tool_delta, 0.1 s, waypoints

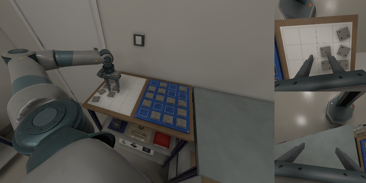R 571 328 16, 0 100 0, -72 0 69, 128. L -172 527 550, 1 100 0, -97 1 24, 58. Base. Head 44 44. Camera 579, 0 70 71, 100 0 0

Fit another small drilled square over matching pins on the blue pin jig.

R500500500 L504527510500500500501 B500500500 E499500
